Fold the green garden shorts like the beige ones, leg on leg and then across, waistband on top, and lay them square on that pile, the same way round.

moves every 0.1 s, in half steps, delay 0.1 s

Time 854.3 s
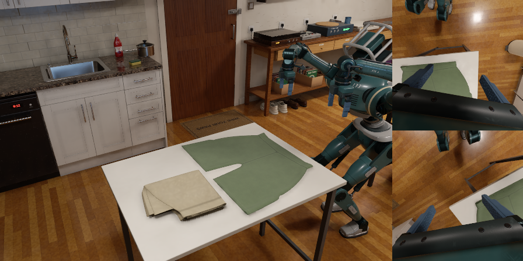C528 R627673681500600500517500401110e660631747 L657657574500600499516499401110e730620566

hold
R500496500 L500496500
R500482500e500482500 L500482500e500482500
R500466500e500464500 L500466500e500464500
R500454500e500454500 L500452500e500454500
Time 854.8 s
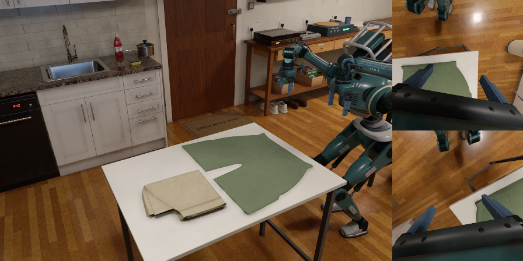C528 R627670681500600500517500401110e660630747 L657654574500600499516499401110e730618567

R500448500e501454498 L500448500e498454504
R500450500e501456498 L500450500e499456502
R500456500e500458500 L500456500e500458500
R500458500e500458500 L500458500e500458500
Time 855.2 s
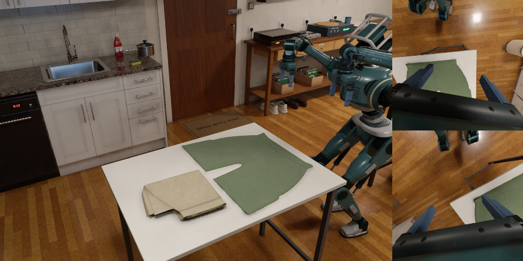C528 R627659681500600500517500401110e661620747 L657643574500600499516499401110e729608567

R500458500e500458500 L500460500e500458500
R500464500e499460502 L500464500e501460498
R500476500e498466504 L500476500e502466495
L500490500
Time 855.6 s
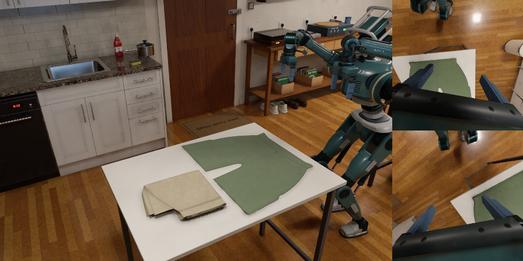C528 R627651681500600500517500401110e661611747 L657635574500600499516499401110e729599567

hold
hold
hold
hold
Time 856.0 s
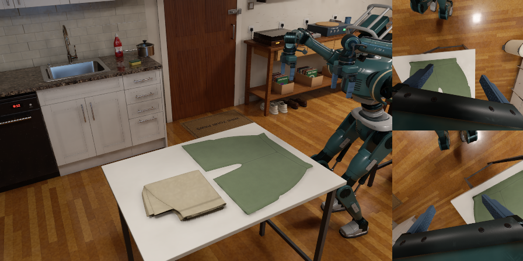C528 R627651681500600500517500401110e660609747 L657634574500600499516499401110e730597566

hold
B500499501
B501496504
B502494506
B502491508
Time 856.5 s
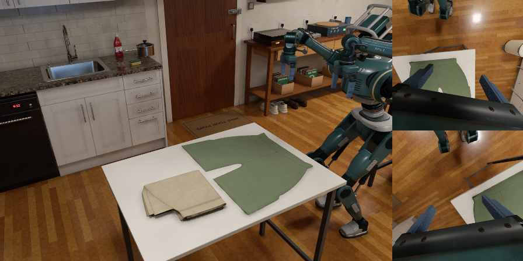C528 R627651681500600500517500401110e660609747 L657634574500600499517499401110e730597567

B502489510
B503487512
B504485514
B505483516
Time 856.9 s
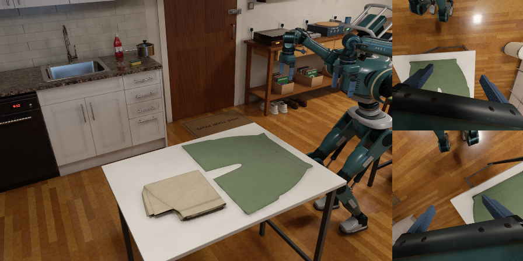C528 R625651681500600500520500402110e656609749 L658634576500600499520499402110e732597571

B505480519
B506478521
B506476522
B506475523
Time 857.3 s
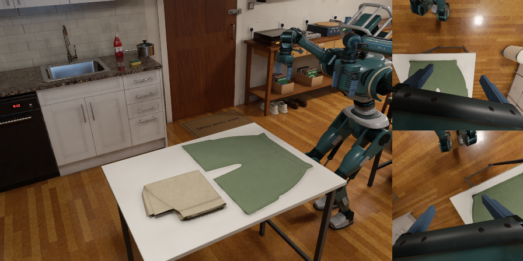C528 R622651683500600500525500403110e649609752 L661634579500600499525499403110e734597578

B507473526
B508472528
B508470529
B508469530
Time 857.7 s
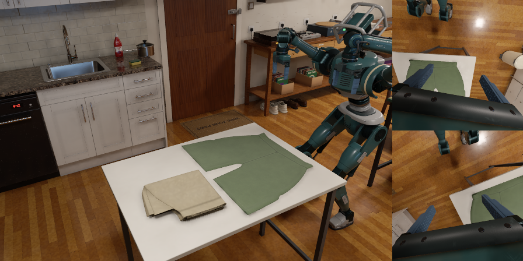C528 R617651684500600500533500405110e639609755 L664634584500600499532499405110e737597588

B509467531
B510465532
B510464534
B510464535
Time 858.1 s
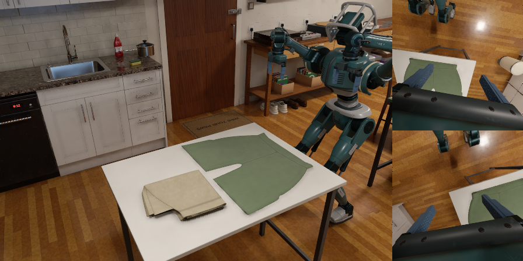C528 R611651685500600500541500409110e626609758 L667634590500600500541499409110e739597601

B510463536
B510462536
B511460537
B511460537
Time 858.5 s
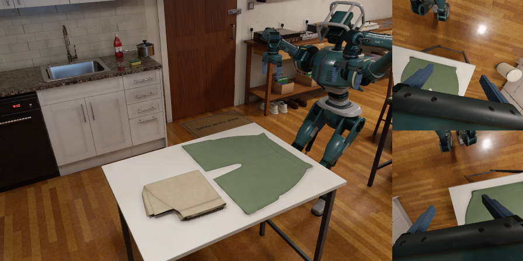C528 R604651685500600500551500414110e611609760 L670634597500600500551499414110e741597616

B511460538
B511461538
B511460539
B511459539
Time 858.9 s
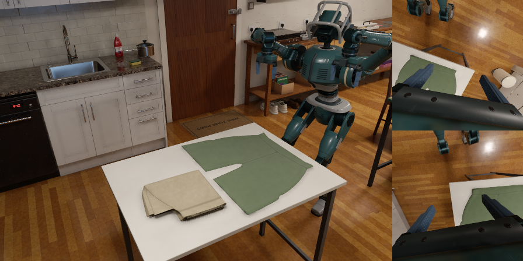C528 R597651685500600500560500420110e595609760 L672634605500600500560499420110e741597632

B511459538
B511460538
B511461538
B511461537
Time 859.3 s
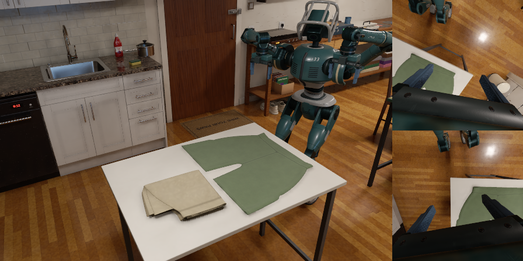C528 R589651684500600500569500428110e579609758 L674634613501600500569499428110e738597648

B511462536
B510463536
B510464535
B509465533
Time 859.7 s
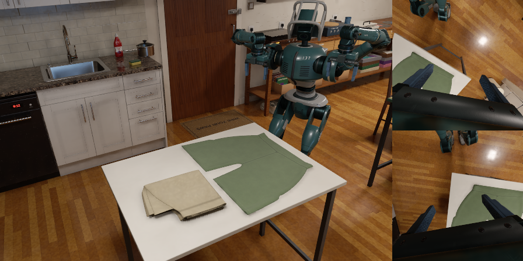C528 R582651682500600500577500436110e564609754 L674634621501600500577499436110e735597662

B509465532
B509467531
B509468531
B508470529
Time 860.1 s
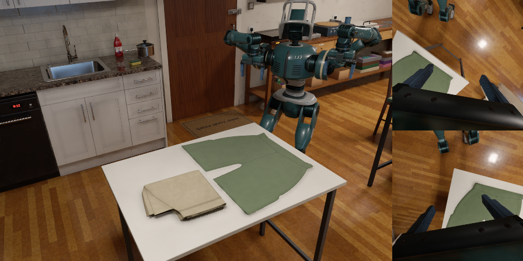C528 R576651680500600500583500444110e551609750 L674634628501600500583499444110e730597675

B507472527
B507473525
B507475524
B506477522
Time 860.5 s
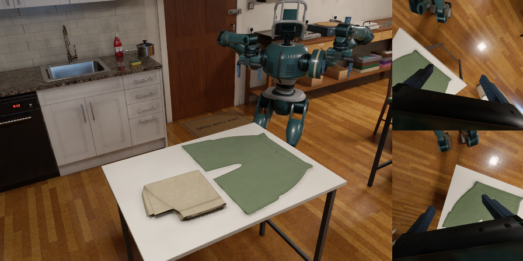C528 R572651678500600500587500451110e541609746 L673634634501600500587499451110e725597686

B505479519
B505481517
B505483516
B504485515
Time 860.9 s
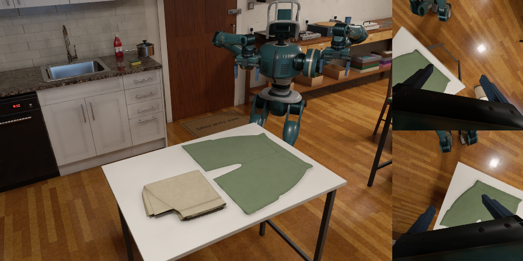C528 R568651676500600500590500456110e533609742 L672634638501600500590499456110e721597693

B503487512
B502490509
B502492507
B501495506
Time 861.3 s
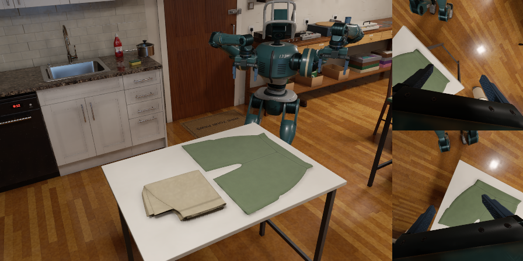C528 R566651675500600500591500460110e529609739 L671634641501600500591499459110e718597697

B501497504
hold
hold
hold
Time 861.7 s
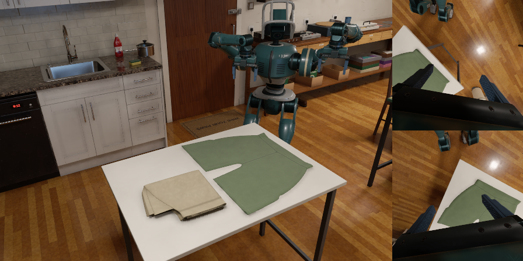C528 R566651674500600500592500461110e528609738 L671634641501600500592499460110e717597699

B500499501
B500497502
B501495504
B502493506
B502490508
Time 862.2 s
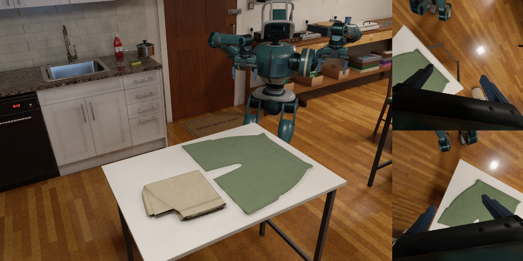C528 R565651674500600500592500461110e527609738 L671634642501600500592499461110e717597699

B502488510
B502486512
B503484513
B503481515
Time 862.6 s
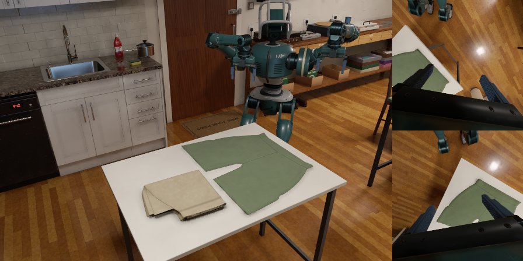C528 R563651673500600500593500464110e523609736 L670634644501600500593499464110e714597703

B504479517
B504478519
B505476520
B505474522
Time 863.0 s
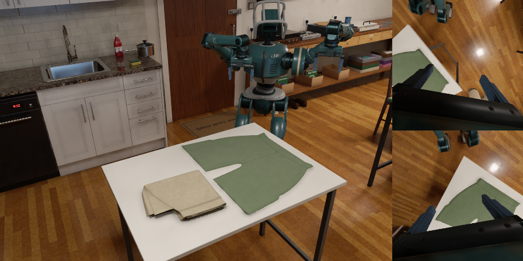C528 R560651672500600500595500469110e517609732 L668634649501600500595499468110e709597709

B505472523
B505470525
B506469526
B506467527
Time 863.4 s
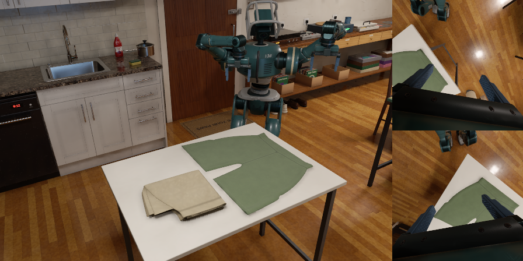C528 R555651670500600500597500475110e508609727 L665634654501600500597499475110e701597718

B507466528
B507465529
B507464530
B507463531
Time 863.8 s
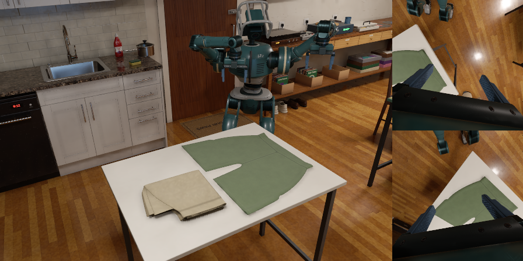C528 R550651667500600500599500484110e498609720 L660634660501600500599499483110e691597727

B507462532
B507461532
B508460533
B508460533
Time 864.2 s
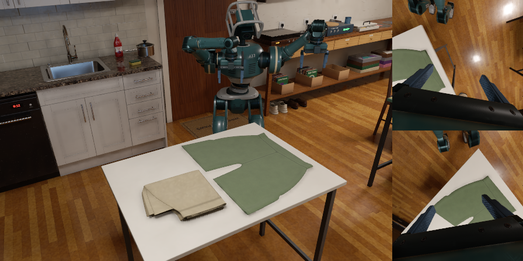C528 R544651663500600500600500493110e487609711 L654634667501600500600499493110e679597736

B508460533
B508460533
B508460534
B508459534
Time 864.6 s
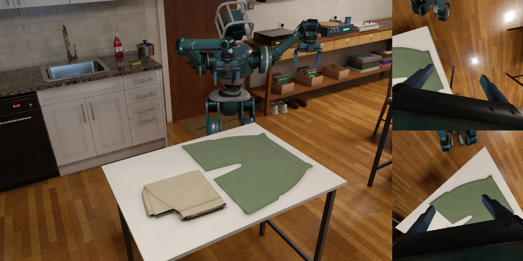C528 R538651659500600500600500503110e477609701 L648634674501600500600499503110e665597745

B508460533
B508461533
B508461533
B507461532
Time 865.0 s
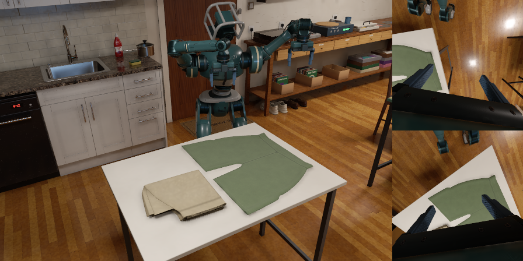C528 R533651653500600500599500513110e468609689 L640634679501600500599499513110e651597752

B507462531
B507463530
B507464530
B507466529
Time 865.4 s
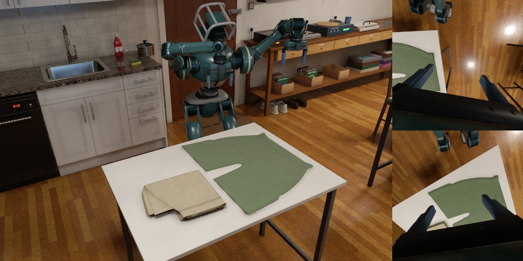C528 R528651648500600500597500523110e460609677 L633634684501600500597499522110e636597758

B507466528
B506468527
B505470525
B505471524
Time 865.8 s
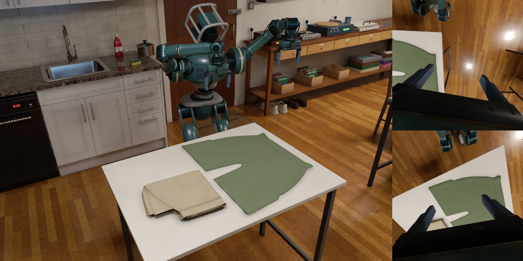C528 R525651643500600500595500531110e454609666 L626634688501600500595499531110e623597761

B505472523
B505474521
B505476519
B504478518
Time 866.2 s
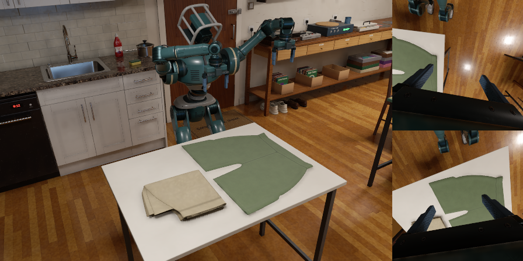C528 R522651638500600500593500537110e450609657 L620634690501600500593499537110e612597763

B503481517
B503483515
B503484513
B503486511
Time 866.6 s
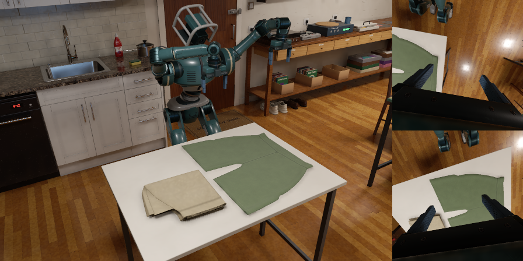C528 R521651635500600500591500542110e448609650 L616634692501600500591499542110e604597765

B502488509
B501491508
B501494506
B501496503
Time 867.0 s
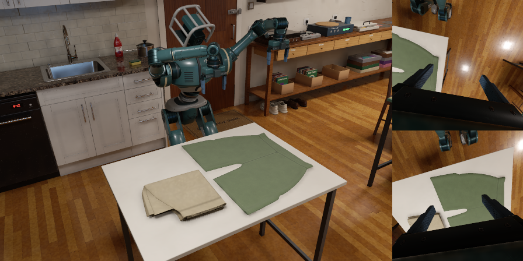C528 R520651633500600500589500545110e447609646 L613634693501600500590499544110e599597765

hold
hold
hold
hold
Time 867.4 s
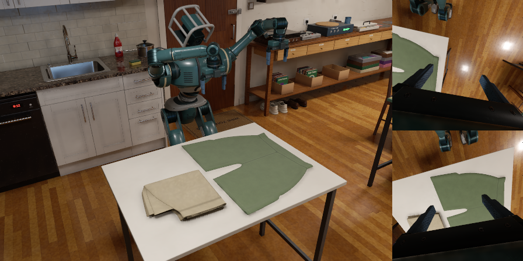C528 R520651633500600500589500545110e446609645 L612634693501600501589499545110e598597765

hold
E499500
E486508
E461522
E436536
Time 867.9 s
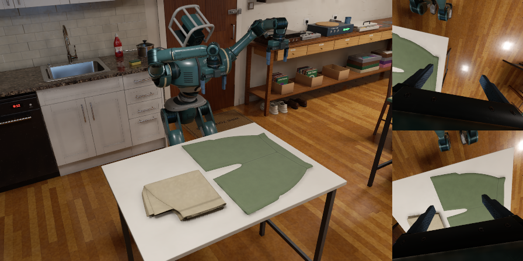C528 R520651633500600500589500545110e446609645 L613634693501600500589499545110e598597765

E425542
E438535
hold
hold
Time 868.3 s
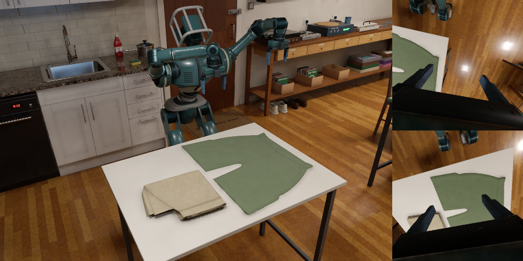C528 R520651633500600500589500545110e446609645 L613634693501600500589499545110e598597765

hold
hold
hold
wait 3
L503500503
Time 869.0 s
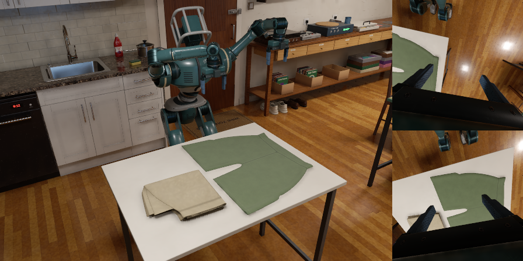C528 R520651633500600500589500545110e446609645 L613634693501600500589499545110e598597765

L508500507496500500500
L513500511493500502500
L519500518491498501500e504508527
L522504521489498502500e503510536
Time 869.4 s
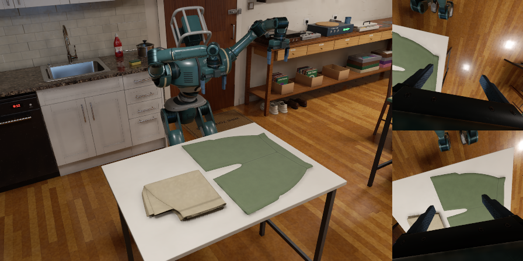C528 R520651633500600500589500545110e446609645 L615634695500600497589501545110e599599767

L525504525486500503500e507516542
L528508526483502504500e510524547
L530512527481502505500e510530551
L528516526479502505500e511538554
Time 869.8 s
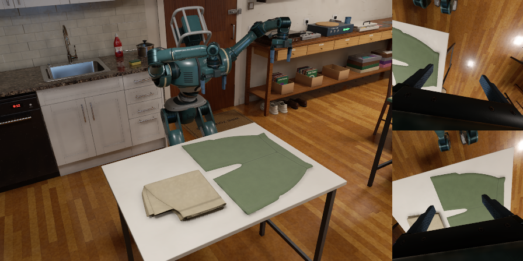C528 R520651633500600500589500545110e446609645 L620635700497599486589509545110e601602776

L525520525476504506500e513546554
L522526521474506507500e516556553
L518532514472508506500e517564550
L512536502470512506500e518570541
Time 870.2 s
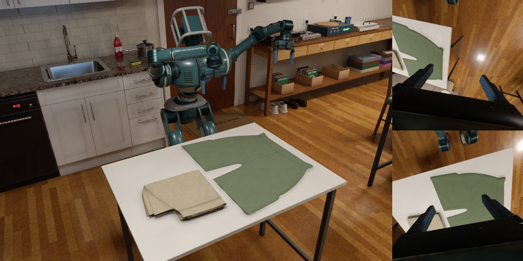C528 R520651633500600500589500545110e446609645 L626640705492594468590521539110e604612788

L502538490469516507500e520578531
L492538477467518507500e519582522
L480536462466522506500e518584514
L469534452464526505500e523590496
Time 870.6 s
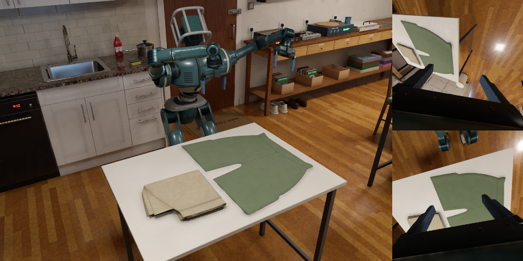C528 R520651633500600500589500545110e446609645 L626648703483583448592533521110e608629795

L460532442466528504500e524590482
L453534433470530501500e523582464
L449540427475532499500e523576451
L447548426482532497500e521566441
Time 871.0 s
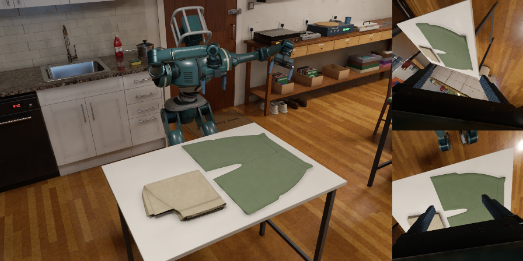C528 R520651633500600500589500545110e446609645 L617656690468569435593536492110e612647791

L449558427491532495500e518550432
L451568432500532489500e515542422
L453570439505532487500e511528421
L453572445508532484500e508516424
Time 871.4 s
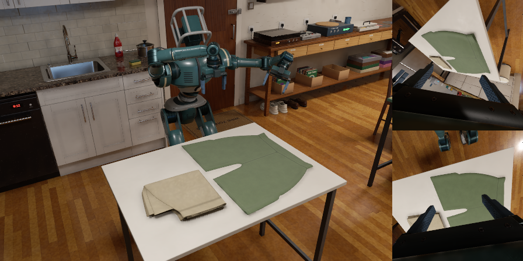C528 R520651633500600500589500545110e446609645 L606669674456567441590531468110e616660777

L451568449511532478500e505508427
L452562453511534476500e502500423
L454556459512534475500e499492425
L459550463512534470500e497482426
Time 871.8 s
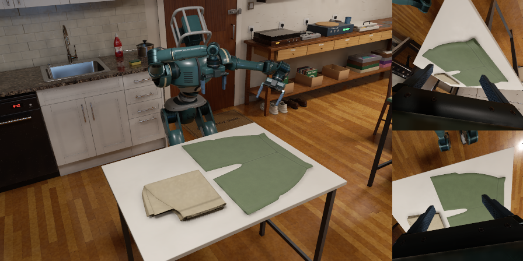C528 R520651633500600500589500545110e446609645 L596684664454578458583521448110e618662760

L464546467510532468500e493480429
L470540471510532468500e491472434
L479534477510530469500e490468443
L488526480510526469500e488470448
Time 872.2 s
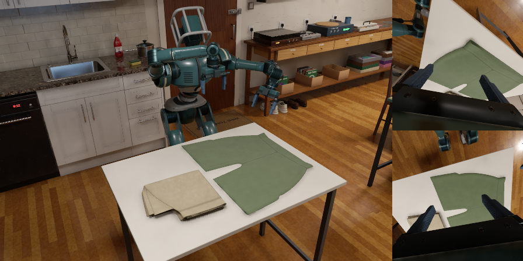C528 R520651633500600500589500545110e446609645 L589693657466591476571508430110e616657744

L494520483510524469500e487468452
L499514485508522469500e487464456
L504510489507520471500e486468464
L508506490508516475500e486470469
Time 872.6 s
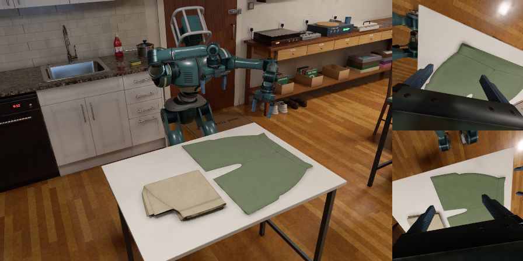C528 R520651633500600500589500545110e446609645 L588697653484598487558499419110e613650733

L510504491507514477500e487470473
L509502493505512481500e488476476
L508500495504508484500e490482481
L508498497502506488500e492486486
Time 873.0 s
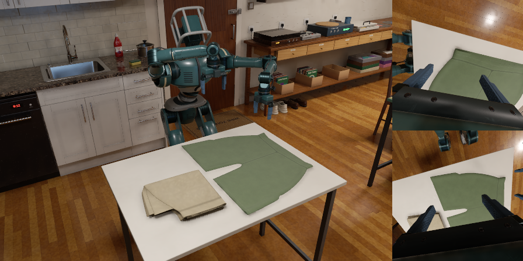C528 R520651633500600500589500545110e446609645 L590698651498600493549494413110e611644727

L505500498501504492500
L503500499501502496500
hold
hold
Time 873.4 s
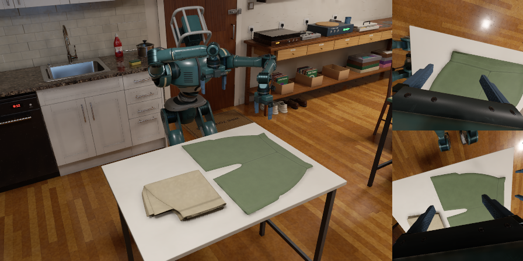C528 R520651633500600500589500545110e446609645 L591698651503600494547493412110e610642726

R497500501500508500500
R494500500500518500500
R490502498501522498500
R489502500499524497500
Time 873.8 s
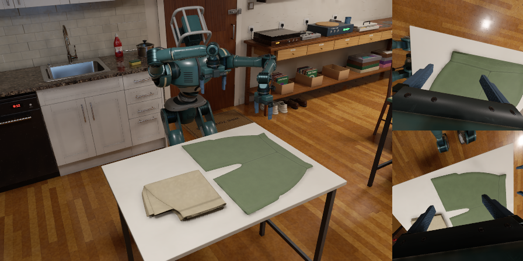C528 R519651633500600500593500537110e446608645 L591698651503600494547493412110e610642726

R487502501498528499500
R487504501500530500500
R487506499501532498500
R486508499499534497497 L500502500
